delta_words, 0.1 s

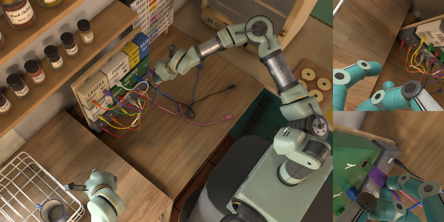R -17 1167 759, -42 85 32, 67 53 -52, 14, tips 0 28 101, 9 1 144, -8 1 144. L -197 1035 290, -27 77 58, -34 -64 69, 29, tips 0 -29 102, 17 -9 146, -17 -9 146. Base. Camera 1333, 2 89 45, 100 -2 0

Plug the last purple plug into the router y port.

R left 6 down 3 away 2 tipaway 4 tipright 3 close 4t500500500i486498492m515497492 L right 0 open 1t500500500i500501500m500500500 B500500500
